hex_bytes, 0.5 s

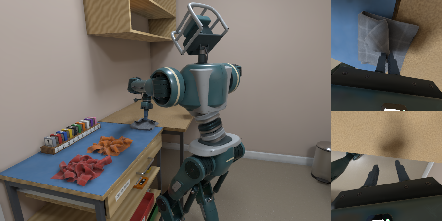R 186 371 1542, -5 100 6, -7 -7 100, 44. L -154 455 1404, -8 96 -26, 29 27 92, 8. Base. Camera 1303, -1 27 96, 100 2 0

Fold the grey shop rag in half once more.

80080080080080080099D807869851800800800EF8800800800
